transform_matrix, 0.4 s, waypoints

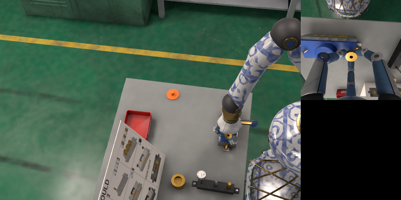R 381 46 75, -1 0 -100, 46 89 0, 24, tips 0 -20 146, 18 10 147, -16 10 146. Base. Camera 417 793 1558, 17 -50 -85, -98 -19 -9
matrix: -0.888 0.460 -0.008 0.381 0.460 0.888 0.000 0.046 0.007 -0.003 -1.000 0.075; gripper: 0.024; thumb: 0.000 -0.020 0.146; index: 0.018 0.010 0.147; middle: -0.016 0.010 0.146
base: 0.000 0.000 0.000

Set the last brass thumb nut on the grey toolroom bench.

matrix: -0.906 -0.424 -0.012 0.381 -0.424 0.906 -0.005 0.048 0.012 0.001 -1.000 0.076; gripper: 0.009; thumb: 0.000 -0.013 0.143; index: 0.007 0.003 0.141; middle: -0.007 0.006 0.142
